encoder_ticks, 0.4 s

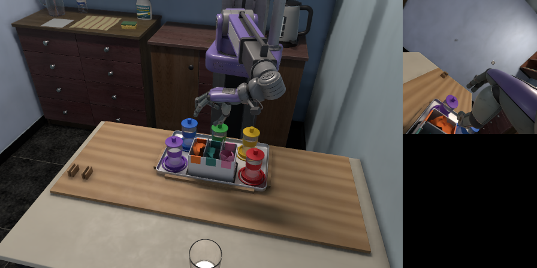R joints -21 92 151 -62 -105 96, 673 40 1090, 4 -44 -90, 8 -90 44, 56, tips 15 12 122, 24 83 123, 7 83 123, -9 32 78, -18 32 70. Torso joints 704. Base. Camera 1499 256 1662, -77 -22 -60, -29 96 2
1812,3091,151,1339,857,3138,56,15,12,122,24,83,123,7,83,123,-9,32,78,-18,32,70,704,0,0,2048

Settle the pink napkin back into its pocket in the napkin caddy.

1804,3092,132,1366,944,3067,34,15,24,122,24,72,123,7,73,123,-9,32,78,-18,33,71,704,0,0,2048
